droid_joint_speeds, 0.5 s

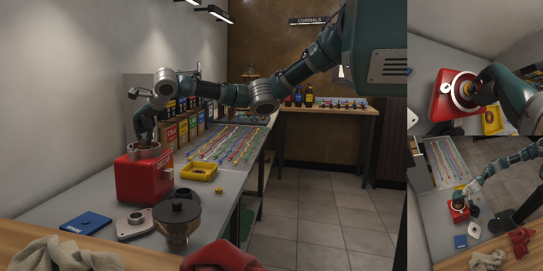R joints 49 23 -46 79 15 -83 59, 678 -140 915, 1 0 -100, 91 -41 0, 9, tips 11 29 124, 16 62 125, 7 45 63, -10 43 56, -22 42 51. Torso joints 754. Base. Camera 183 675 1167, 32 -92 -25, -94 -33 -1

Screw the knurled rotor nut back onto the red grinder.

[0.01, 0.00, 0.01, 0.01, 0.01, -0.01, -0.01, 0.87, -0.019, -0.037, 0.009, -0.003, 0.032, 0.010, 0.000, 0.000, 0.000, 0.000, 0.000, 0.000, 0.000, 0.000, 0.000, 0.000, 0.000, 0.000, 0.000]
